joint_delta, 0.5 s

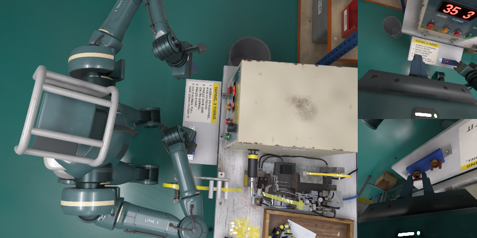R joints 88 18 -100 122 -113 94 -50, 358 -39 773, 30 -13 -94, 41 91 1, 23. L joints 98 65 -69 139 88 -97 67, 367 219 960, 45 -3 -89, -9 -100 -1, 0. Torso joints 255. Base. Camera 315 -126 2012, 0 16 -99, 100 -1 0

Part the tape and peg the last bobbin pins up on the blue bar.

R488497486493482491502493 L499500499499499500499501 B500500500
